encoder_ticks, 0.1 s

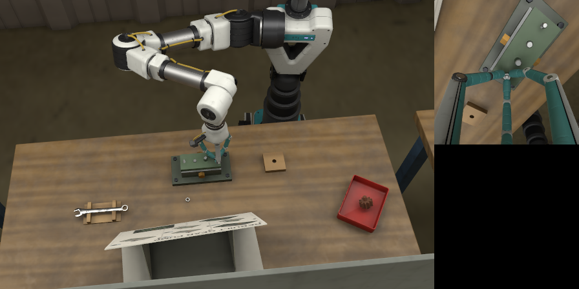R joints 119 66 -94 130 107 -97 -126, 472 -265 75, -1 0 -100, -98 -20 1, 9, tips 0 -11 199, 10 6 199, -9 6 199. Torso joints 248. Base. Camera 1268 -207 1423, -53 -4 -85, -4 100 -2
3397,2796,984,3530,3266,950,613,9,0,-11,199,10,6,199,-9,6,199,248,0,0,2048

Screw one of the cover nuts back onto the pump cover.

3403,2797,973,3534,3262,955,1003,0,0,-3,196,0,0,196,1,0,195,250,0,0,2048
